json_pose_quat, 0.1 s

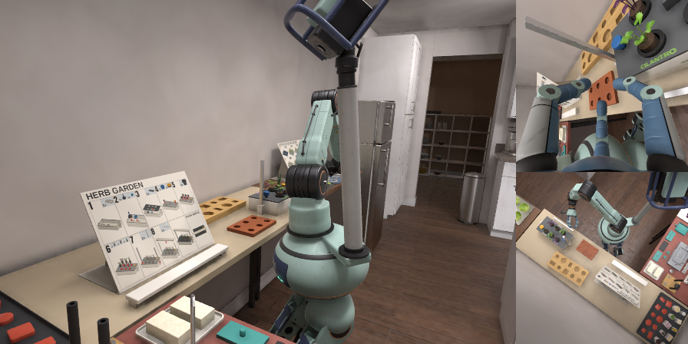R -122 -408 160, 88 -23 -42, -39 17 -90, 38, tips 0 -27 147, 23 14 147, -23 13 147. Base. Camera 411 1023 517, -25 -95 -19, -97 24 3
{"arm": {"position": [-0.122, -0.408, 0.160], "rotation": [0.342, -0.494, 0.684, -0.414], "gripper": 0.038, "thumb": [0.000, -0.027, 0.147], "index": [0.023, 0.014, 0.147], "middle": [-0.023, 0.013, 0.147]}, "base": [0.000, 0.000, 0.000]}

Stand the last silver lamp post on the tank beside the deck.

{"arm": {"position": [-0.136, -0.415, 0.156], "rotation": [0.296, -0.581, 0.636, -0.412], "index": [0.024, 0.014, 0.147], "middle": [-0.024, 0.014, 0.147]}}
